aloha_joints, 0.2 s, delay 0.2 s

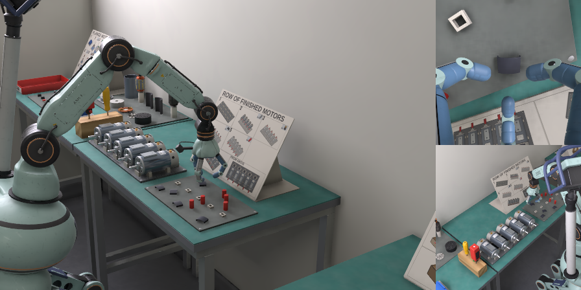R joints 18 27 95 5 48 -55, 476 -158 831, 0 0 -100, 83 56 0, 47, tips 0 -31 132, 27 16 132, -27 15 132. Torso joints 165. Base. Camera -571 -1835 1722, 51 78 -36, 84 -55 0
[0.313, 0.463, 1.660, 0.086, 0.835, -0.955, 0.33, 0.000, -0.031, 0.132, 0.027, 0.016, 0.132, -0.027, 0.015, 0.132, 0.165, 0.000, 0.000, 0.000]

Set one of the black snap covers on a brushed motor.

[0.310, 0.499, 1.669, 0.089, 0.790, -0.963, 0.33, 0.000, -0.031, 0.132, 0.027, 0.016, 0.132, -0.027, 0.015, 0.132, 0.165, 0.000, 0.000, 0.000]
